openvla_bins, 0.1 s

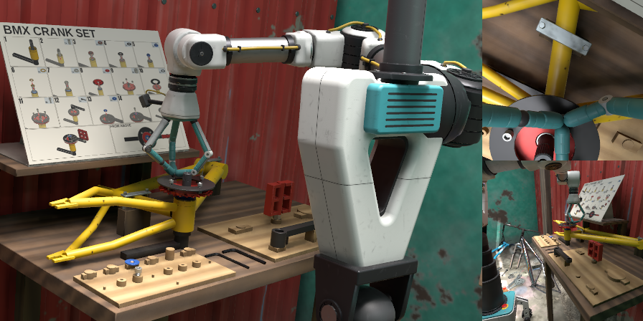R -145 51 1560, -11 97 22, 73 -7 68, 2, tips 0 -6 166, 7 4 167, -7 4 167. Base. Camera 531, 11 -97 -22

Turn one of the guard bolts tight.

128 128 128 132 95 119 2 128 126 130 131 130 130 124 130 130 128 128 128
